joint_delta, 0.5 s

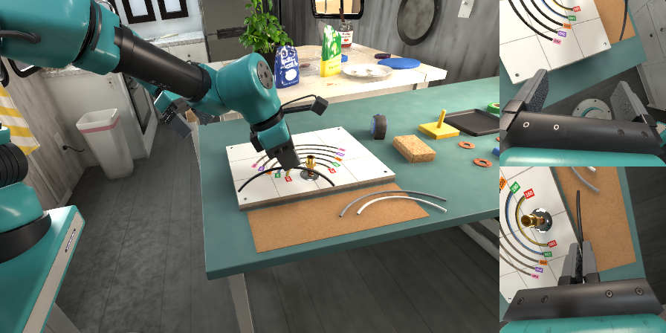R joints -22 44 91 -49 43 -112, 741 -58 1013, 38 -9 -92, -23 -97 0, 5. L joints -14 18 120 16 10 141, 566 144 1049, 51 -46 -73, -56 -82 12, 94. Camera 572 -525 1327, 14 83 -54, 97 -23 -10

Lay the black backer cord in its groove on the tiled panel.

R453515333604626369502
